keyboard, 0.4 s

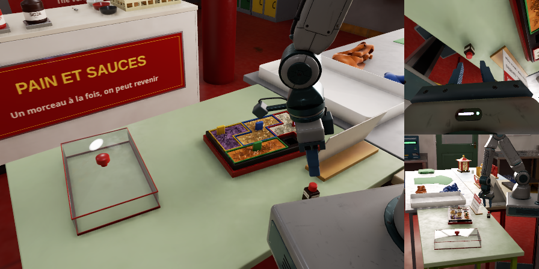R 225 430 519, 25 97 -5, 16 1 99, 38. Base. Camera 536, -1 56 83, 100 2 0

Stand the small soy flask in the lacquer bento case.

> d4 f7 s7 e1 l1 z3
